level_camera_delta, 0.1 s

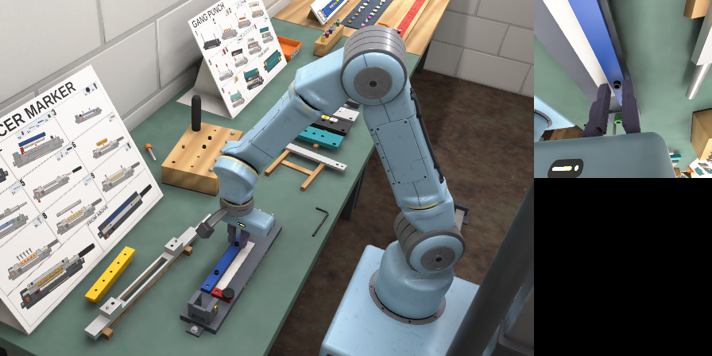R 1 816 820, 0 100 0, -89 0 46, 17. Base. Camera 1717, 5 62 78, 100 -9 0

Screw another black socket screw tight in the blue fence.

R499500496500443500500 B500500500
